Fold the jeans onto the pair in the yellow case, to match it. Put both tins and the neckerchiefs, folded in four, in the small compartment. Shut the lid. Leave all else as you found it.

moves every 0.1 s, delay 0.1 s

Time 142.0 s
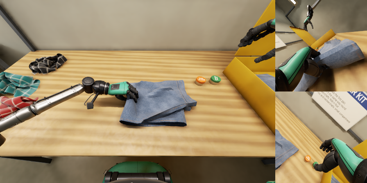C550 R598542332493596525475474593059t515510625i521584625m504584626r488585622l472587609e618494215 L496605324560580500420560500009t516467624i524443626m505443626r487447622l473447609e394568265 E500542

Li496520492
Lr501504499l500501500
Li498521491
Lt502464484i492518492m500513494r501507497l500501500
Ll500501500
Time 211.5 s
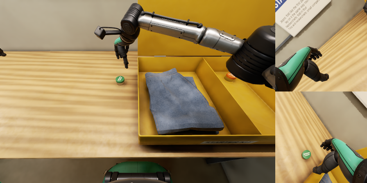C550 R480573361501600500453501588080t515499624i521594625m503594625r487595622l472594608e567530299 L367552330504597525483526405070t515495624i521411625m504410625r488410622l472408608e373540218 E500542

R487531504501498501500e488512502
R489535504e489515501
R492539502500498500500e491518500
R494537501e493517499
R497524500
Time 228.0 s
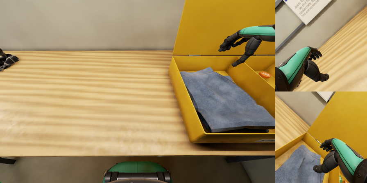C551 R592552341497598520483479596070t515504624i521589625m504589625r487590622l473589609e626530232 L366552330504597525483526405070t515495624i521411625m504410625r488410622l472408608e370540218 E500542

B498560501
B498561501
B498562500
B498562500
B498563500
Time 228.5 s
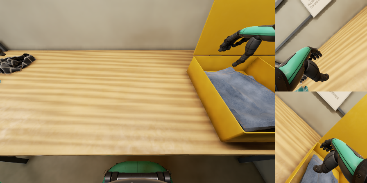C551 R592552341497598520483479596070t515504624i521589625m504589625r487590622l473589609e626530232 L366552330505597525483526405070t515495624i521411625m504410625r488410622l472408608e370540218 E500542

B499563500
B499563500
B498563501
B498563501
B498562500
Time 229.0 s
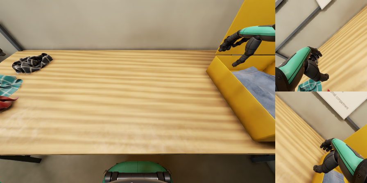C551 R592552341497598520483480596070t515504624i521589625m504589625r487590622l473589609e626530232 L366552330504597525483526405070t515495624i521411625m504410625r488410622l472408608e370540218 E500542

B498561500
B498560500
B499558500
B499556500
B498554501
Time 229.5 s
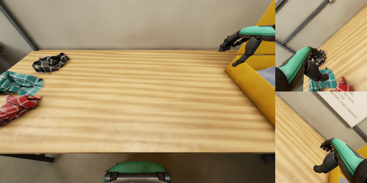C551 R592552341497598520483479596070t515504624i521589625m504589625r487590622l473589609e626530232 L367552330505597525483526405070t515495624i521411625m504410625r488410622l472408608e370540218 E500542

B498552501
B498549500
B499547500
B499544500
B499541500
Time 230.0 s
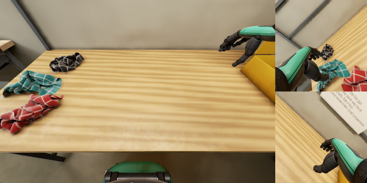C550 R592552341497598520483479596070t515504624i521589625m504589625r487590622l473589609e627530232 L366552330505597526483526405070t515495624i521411625m504410625r488410622l472408608e371540218 E500542

B499538500
B499535500
B499531500
B499527501
B499523501
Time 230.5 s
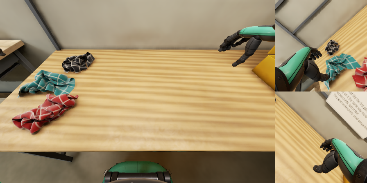C551 R592552341497598520483479596070t515504624i521589625m504589625r487590622l473589609e628530232 L367552330505597525483526405070t515495624i521411625m504410625r488410622l472408608e372540218 E500542

B499520500
B500516500
B500512500
B500508500
hold
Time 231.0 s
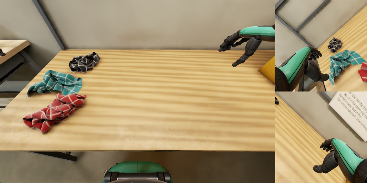C551 R592552341497598520483480596070t515504624i521589625m504589625r487590622l473589609e629530232 L367552330505597525483526405070t515495624i521411625m504410625r488410622l472408608e373540218 E500542

hold
hold
hold
hold
L518505502498501500500t500499500i500502500m500501500l500501500
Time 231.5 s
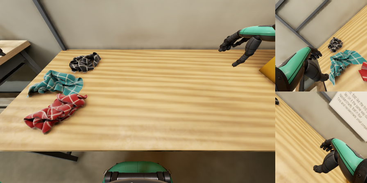C551 R592552341497598520483479596070t515504624i521589625m504589625r487590622l473589609e629530232 L366552330504597525483526405070t515495624i521411625m504410625r488410622l472408608e373540218 E500542

L537510504497502501500t500496500r500504500l500503501
L545513505496502501500t500488500i500506500m500503500
L543513505496502501500t500496500i500503500m500505500l500503500
L540514505497502501500t500495500i500504500m500503500r500502500
L538515504497502500500t500501500l500501500
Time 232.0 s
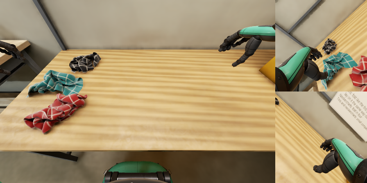C551 R592552341497598520483479596070t515504624i521589625m504589625r487590622l473589609e629530232 L385558332503598519480520404058t515488624i521416625m504414625r488414622l473413609e373538220 E500542

L536515504496502500500t500499500i500501500r500503500l500502500
L535515504496502501500t500494500i500503500m500502500r500504500l500504500
L533516504496502501500t500499500i500502500m500504500
L530517503496502500500t500495500i500504500m500502500r500504500l500503500
L528517503497502500500t500501500i500502500m500502500r500502500
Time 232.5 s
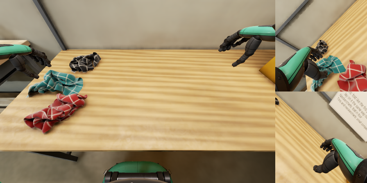C551 R592552341497598520483479596070t515504624i521589625m504589625r487590622l473589609e629530232 L404567334503599512476512404052t515485624i521419625m504417625r488418622l473417609e372534226 E500542

L526518502497502501500t500499500i500501500r500503500l500502500
L524518502497502501500t500495500i500503500m500503500
L523518502497502501500t500499500i500502500m500502500r500502500l500502500
L522519501497501501500t500499500m500501500
L520521501497501500500t500494499i500504500m500503500r500502500l500502500
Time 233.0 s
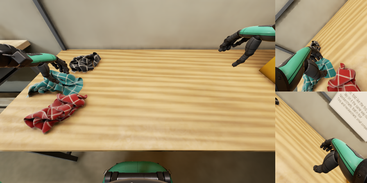C551 R592552341497598520483479596070t515504624i521589625m504589625r487590622l473589609e629530232 L418577335501600506473506404046t515482624i521423625m504420625r488421622l473420609e372532234 E500542

L518521501498501500500t500501500i501500500m500501500
L517522501498501501500t500496500i500502500m500502500r500502500l500502500
L516523501497502501500t500503500m500503500
L513521500i500501500e502496514
L507513500499500500500e501496508
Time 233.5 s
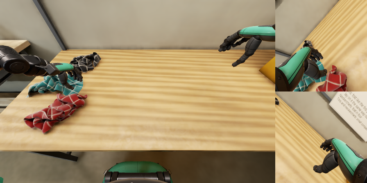C551 R592552341497598520483479596070t515504624i521589625m504589625r487590622l473589609e629530232 L427589335500600500470500404041t515480624i521425625m504423625r488424622l473422609e374530242 E500542

hold
hold
hold
hold
hold
L500508502t500499500i500501500m500501500r500502500l500501500
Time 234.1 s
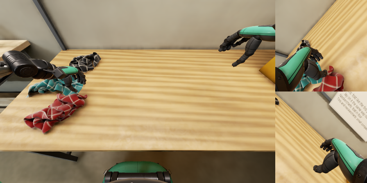C551 R592552341497598520483479596070t515504624i521589625m504589625r487590622l473589609e629530232 L428591335500600500471500404042t515482624i521425625m504424625r488424622l473422609e374530242 E500542

L500516503t500493499i500504499m500502499r500503500l500503500
L500519503t500500501i500501500m500501500
L500518503t500493499i500504499m500502499r499503500l500503500
L500516502t500500501i500500501m500501501
L500515501t500495499i500502500m500501500
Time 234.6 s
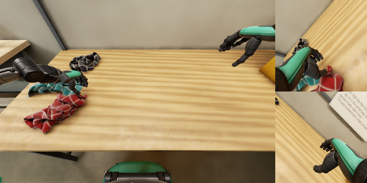C551 R592552341497598520483480596070t515504624i521589625m504589625r487590622l473589609e629530232 L428599337500600500471500404035t515477624i521428625m504426625r487427622l473425609e375530246 E500542

L500514500t501488497i500506499m500504499
L500512500t500499500i500501500m500501500r500502500l500502500
L500511500t500504501m500501500r501500500l499500500
L500510499t499508502m500500501
L500509499r500499500l500499500
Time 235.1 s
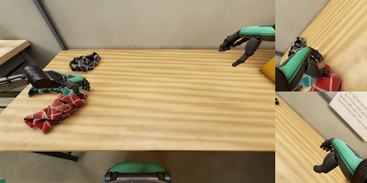C551 R592552341497598520483479596070t515504624i521589625m504589625r487590622l473589609e629530232 L428606337500600500471500404031t515475624i521430625m504428625r488429622l472427609e375531247 E500542

L500508500i500499500
L500505500
hold
hold
L499502500
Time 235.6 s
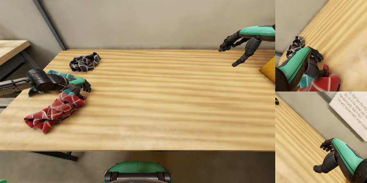C551 R592552341497598520483479596070t515504624i521589625m504589625r487590622l473589609e629530232 L428608337500600500471500404034t515478624i521429625m504429625r487428622l473426609e375532248 E500542

Lt501500500
L499502499t501498500r500504500l500504500
L499502498t501492499i500503500m500502500r500506500l500506500
L499502497t500496500i500504500m500505500r500504500l500504500
L499502497t500499500i500501500m500501500r500503500l500503500
L499502497t501494499i500503499m500502499r500503500l500503500
Lt500498500i500504500m500504500r500502500l500502500
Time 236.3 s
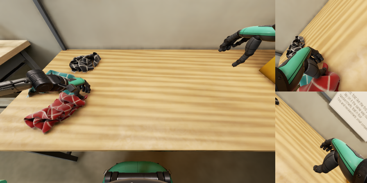C551 R592552341497598520483479596070t515504624i521589625m504589625r487590622l473589609e629530232 L428609336500600500471500404027t515473624i521431625m504432625r487434622l472432609e375532247 E500542

L499501498t500498500r500503500l500504500
L499501498t500498501i500503501m500504501
L499501498t500498501i500504500m500505500r500504500l500505500
L499501498t500498501i500505500m500505500
L499502498t500496501
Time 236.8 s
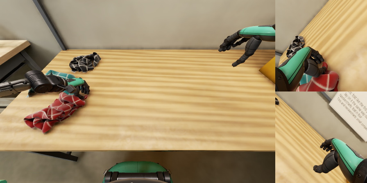C551 R592552341497598520483479596070t515504624i521589625m504589625r487590622l473589609e629530232 L428608335500600500471500404016t515469624i521437625m504438626r487439622l472437609e375532246 E500542

Lt501493498i500504499m500502499r500505500l500505500
Lt502485495i500508497m500505498r500506500l500506500
Lt502485494i500509497m500505498r500506500
Lt502485494i499509497m500505498l500503500
Lt501490496m500503499
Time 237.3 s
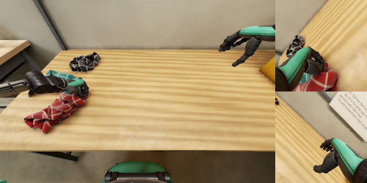C551 R592552341497598520483480596070t515504624i521589625m504589625r487590622l473589609e629530232 L428609335500600500471500404000t516455620i521446623m504445624r487446622l472444609e375532246 E500542

L500499499
Li500507498
Lt502491497m500502500r500501500l500501500
Li500508497
Lt502491496i499508497m500503499r500502500l500501500
Lt502490496i499509497r500502500l500502500
Lm500503499
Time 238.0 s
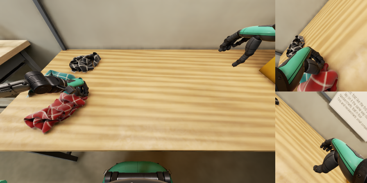C551 R592552341497598520483479596070t515504624i521589625m504589625r487590622l473589609e629530232 L428609335500600500471500404000t515453621i521446625m504448623r487449622l472447609e374532245 E500542

hold
Li499510496r500501500
L500499500t500505504i500502501m500501502r500504500l500504500
L500495500i500503501m500502502
L500490500t500502502i500504500m500503501
L501488500t500496501i500507499m500505500
L501489500
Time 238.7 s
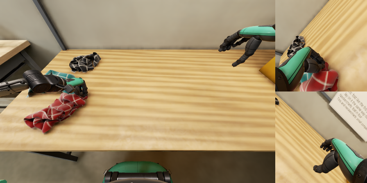C551 R592552341497598520483480596070t515504624i521589625m504589625r487590622l473589609e629530232 L428606335501600500471500404000t515458625i521447626m504450626r487453622l472451609e374532244 E500542

L501493500m500501499
Lt501487496i499509497m501505498
Lt500499499i499502499m500499499r500496500l500496500
Lm500499499
hold
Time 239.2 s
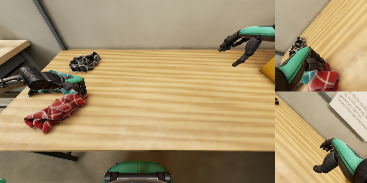C551 R592552341497598520483479596070t515504624i521589625m504589625r487590622l473589609e629530232 L428604335500600500471500404000t514458626i521449626m504451626r487451622l472450609e374532244 E500542

Lt501498499
Lt501496499
Lt501496498
hold
hold
Lt501495499m500501500
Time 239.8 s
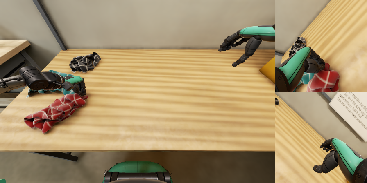C551 R592552341497598520483479596070t515504624i521589625m504589625r487590622l473589609e629530232 L428604335500600500471500404000t513460625i521451625m504450625r487449622l472447609e374532244 E500542

Lt501495499
hold
Lt501496499i501499500
hold
hold
Lt501497499i500498500m501500500
hold
hold
hold
Lt501496499
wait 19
L500497500t500497499i501497501l500499500
L500494500500501500500t500498499i501496501m499499500r500499500
L500493501500502500500t500505499i501491500m499493500r500494500l500494500
L500494501500502500500t500502499i501496500m500497500r500498500l500498500
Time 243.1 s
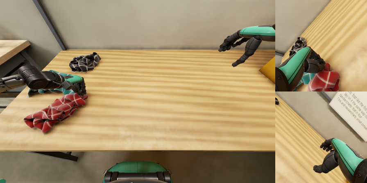C551 R592552341497598520483479596070t515504624i521589625m504589625r487590622l473589609e629530232 L428602335500600500470500405000t514460625i522449626m504449625r487448622l472447609e374532244 E500542

L500494501t501506500i500490501m500493500r500493500l500494500
L500493501500501500500t501503500i499496500m500497500r500497500l500497500
L500493501500502500500t501507500i499493499m500492500r500492500l500493500
L500494501500502500500t500502500i499499499m500498500r500498500l500497500
L500494501t500506500i500494500m500493500r500493500l500493500
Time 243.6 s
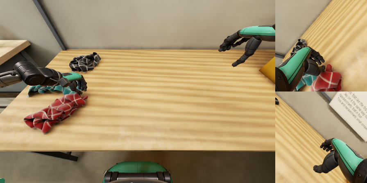C551 R592552341497598520483479596070t515504624i521589625m504589625r487590622l473589609e629530232 L428599335500600500467500406012t515467624i521440625m504440625r487440622l472438609e374531244 E500542

L500494501500501500500t500502500i500498500m500497500r500497500l500496500
L500494500500502500500t500507500i500493500m500492500r500492500l500492500
L500494500t501502500i500498500m500498500r500498500l500498500
L500493501500501500500t500507500i500493500m500494500r500493500l500494500
L501493501500502500500t500502500i500498500m500498500r500498500l500498500
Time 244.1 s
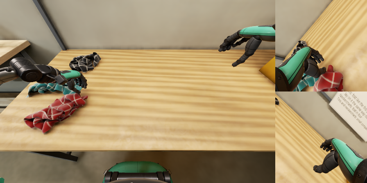C551 R592552341497598520483479596070t515504624i521589625m504589625r487590622l473589609e629530232 L428596336500600500465500406024t515473624i521433625m504433625r487433622l472431609e374531243 E500542

L501493501t500507500i500493500m500493500r500493500l500493500
L500494501500501500500t500511500i500490500m500489500r500490500l500489500
Lt500516500i500485500m500485500r501488500l500484500
L500499500t500513500i500488500m500488500r500488499l500488500
Lm500493500
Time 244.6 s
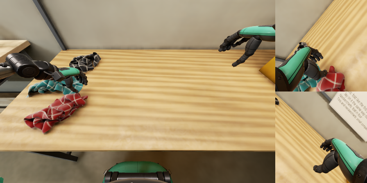C551 R592552341497598520483479596070t515504624i521589625m504589625r487590622l473589609e629530232 L428593336500600500463500407054t515487624i521419626m504418625r488420622l472414610e374531243 E500542

hold
Lr500498500
L501500500500501500500t500499500i500501500m500501500r500501500
L504504503500506500500r500501500
L508509506500511500500t500498500i500502500m500502500r500502500
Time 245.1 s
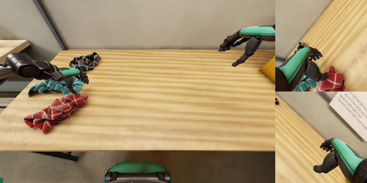C551 R592552341497598520483479596070t515504624i521589625m504589625r487590622l473589609e629530232 L429594337500600500459500409062t515492624i521415626m504415625r487414621l472412609e374530244 E500542

L509511506500514500500t500494500l500502500
L508511505500514500500t500497500i500502500m500502500r500502500l501500500
L506511503500514500500t500496500r500502500l500503499
L504512502500513500500t500501500
L502513501500508500500m500501500
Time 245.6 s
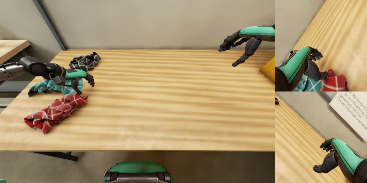C551 R592552341497598520483479596070t515504624i521589625m504589625r487590622l473589609e629530232 L433600339500600500437500422055t515487624i521417626m504417625r487417621l473415609e376531251 E500542

L500514500
L499513498
L499510497
L497506496
L496503495
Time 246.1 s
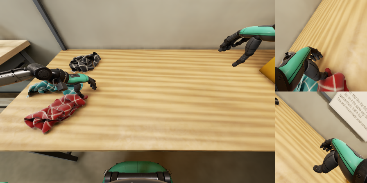C551 R592552341497598520483479596070t515504624i521589625m504589625r487590622l473589609e629530232 L433606338500600500436500423056t515489624i521417626m504417625r487417621l472415609e376532251 E500542

L494501492
L492500490
L492500491
L494501493
L495503495
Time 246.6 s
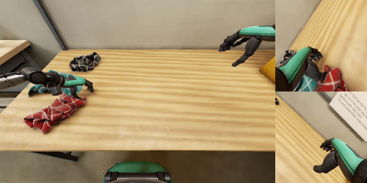C551 R592552341497598520483479596070t515504624i521589625m504589625r487590622l473589609e629530232 L429607334500600500436500423056t515489624i521417626m504418625r487417621l472415609e375533246 E500542

L496504496
L497505497
L498506498
L499505498
hold
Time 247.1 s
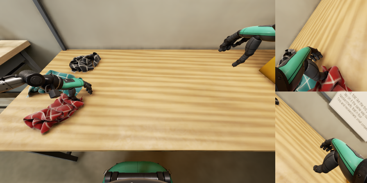C550 R592552341497598520483479596070t515504624i521589625m504589625r487590622l473589609e629530232 L428608333500600500436500423055t514487624i521417626m504418625r487417621l472415609e374533245 E500542

Lt501502501
hold
Lt501500501i500503500m500503500r500503500l500502500
L498505498t501497500i500502500m500501500r500506500l500505500
L497505496t501491499i500504499m500502499l500505500
L496505495t500498500i500504500m500504500r500503500l500503500
L496504496t501496500m500503500r500504500l500504500
